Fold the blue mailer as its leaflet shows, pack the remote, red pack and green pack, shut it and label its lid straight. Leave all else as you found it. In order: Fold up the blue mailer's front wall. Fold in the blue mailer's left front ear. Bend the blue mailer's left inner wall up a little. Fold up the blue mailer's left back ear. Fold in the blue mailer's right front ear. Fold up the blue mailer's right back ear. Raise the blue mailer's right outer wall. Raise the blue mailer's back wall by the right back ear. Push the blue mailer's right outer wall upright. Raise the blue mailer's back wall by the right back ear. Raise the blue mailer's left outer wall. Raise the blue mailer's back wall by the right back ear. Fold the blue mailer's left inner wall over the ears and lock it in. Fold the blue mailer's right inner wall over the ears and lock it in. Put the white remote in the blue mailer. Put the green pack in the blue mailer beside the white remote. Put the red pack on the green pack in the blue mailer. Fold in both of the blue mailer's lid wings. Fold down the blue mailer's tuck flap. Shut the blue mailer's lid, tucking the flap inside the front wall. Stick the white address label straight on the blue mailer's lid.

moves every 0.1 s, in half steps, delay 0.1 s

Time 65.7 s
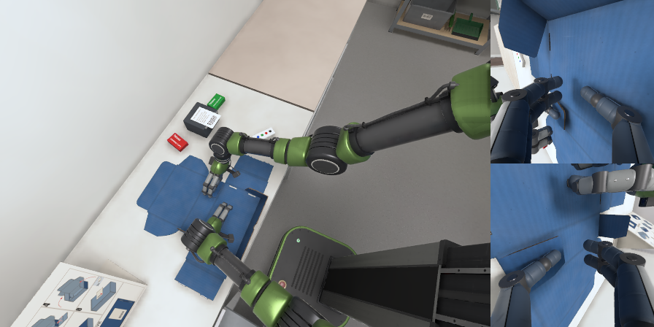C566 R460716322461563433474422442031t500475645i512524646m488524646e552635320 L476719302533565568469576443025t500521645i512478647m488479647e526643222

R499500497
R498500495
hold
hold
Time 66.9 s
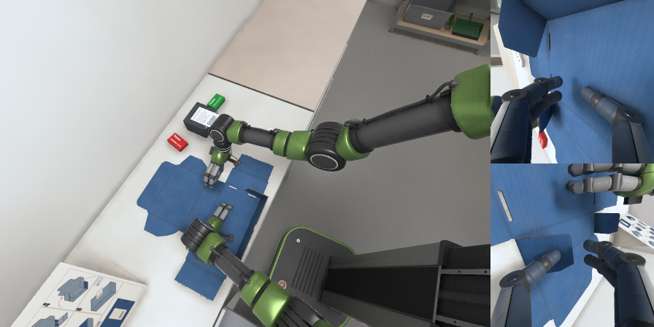C566 R464708333465562430474421444032t500475646i512524646m488524646e553634325 L476719301534566568469576442025t500521645i512478647m488479647e526642222

R574502606
R595514602
R613522589498498499500
R624526581
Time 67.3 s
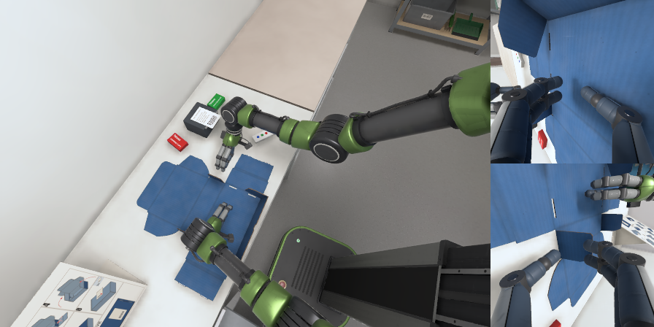C566 R475708347465562429475421444032t500475646i512524646m488524646e557634330 L476719301534566568469575442025t500521645i512478647m488479647e526642222

R632530572
R631536564499500497500
R622536552
R602536542
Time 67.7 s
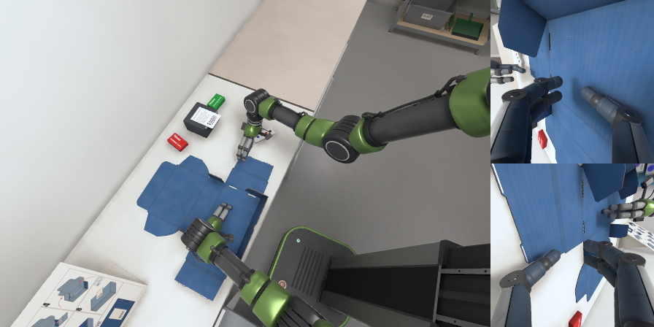C566 R496713359466561428475421444032t500475646i512524646m488524646e567638331 L476719301533566567469575442025t500521645i512478647m488479647e526642222

R568526526
R536516513
R513506505
L508524498
